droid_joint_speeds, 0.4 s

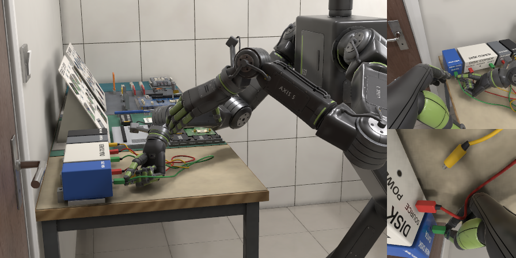R joints 44 -1 -41 65 43 -54 170, 627 109 40, 66 74 -9, -17 3 -99, 0, tips 12 40 124, 16 54 126, 7 45 63, -10 43 56, -22 42 51. L joints 37 56 -22 122 68 -71 58, 465 189 203, 1 -58 -82, -100 -2 0, 96, tips 15 12 123, 21 -106 124, 4 -106 125, -13 -107 122, -28 -104 102. Torso joints 441. Base. Camera 689 1448 515, -17 -95 -25, -98 18 -2

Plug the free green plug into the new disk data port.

[0.10, 0.00, -0.07, -0.13, 0.10, 0.06, -0.02, 1.00, -0.009, -0.052, 0.031, -0.013, 0.052, 0.034, 0.000, -0.002, 0.009, 0.001, -0.002, 0.010, 0.001, -0.004, 0.008, -0.01, 0.00, 0.00, -0.01, 0.00, 0.01, -0.01, 0.00, 0.000, 0.000, 0.000, 0.000, 0.000, 0.000, 0.000, 0.000, 0.000, 0.000, 0.000, 0.000, 0.000, 0.000, 0.000, 0.001, 0.000, 0.000, 0.000]
